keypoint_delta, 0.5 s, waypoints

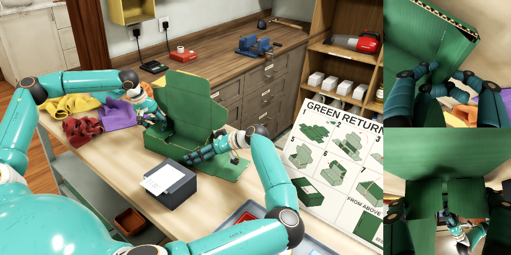R 19 654 861, -71 53 47, -55 1 -84, 126, tips 0 -83 140, 12 76 145, -12 83 142. L -142 640 976, 32 93 17, -93 29 21, 0, tips 0 16 134, 12 -22 146, -12 22 97. Base. Camera 1555, -1 55 83, 100 2 0

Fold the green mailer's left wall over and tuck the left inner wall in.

R499500501502502499501501500t500503501i500495502m500498501 L549493494400502515412518517t500496498i500502500m500500500 B500500500
